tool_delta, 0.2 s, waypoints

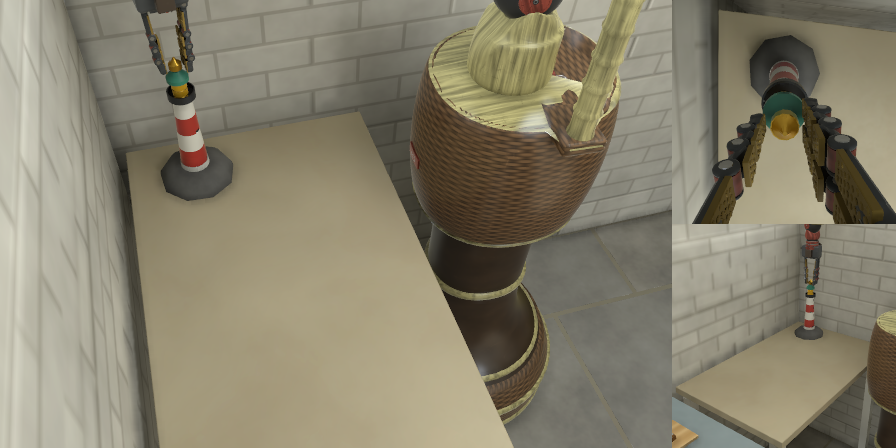R -301 781 1074, 0 100 0, 91 0 42, 34. Camera 1086, 0 76 65, 100 -1 0

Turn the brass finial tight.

R501501500501501489500
